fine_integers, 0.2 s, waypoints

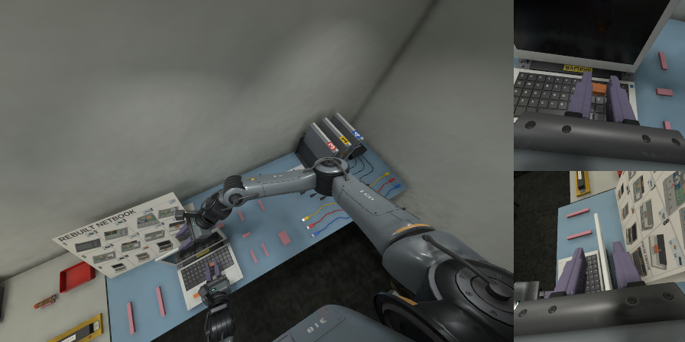R 393 179 248, -7 81 -58, 99 -1 -13, 38. L 281 142 109, 84 -3 -54, -4 -100 -1, 23. Base. Camera 217 -28 901, 41 -21 -89, -45 -89 0
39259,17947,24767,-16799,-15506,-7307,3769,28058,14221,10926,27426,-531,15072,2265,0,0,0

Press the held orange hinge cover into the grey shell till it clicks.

38999,13668,25790,-17884,-14907,-7762,3769,30391,9526,9898,27341,-25,15515,0,-2,9,0
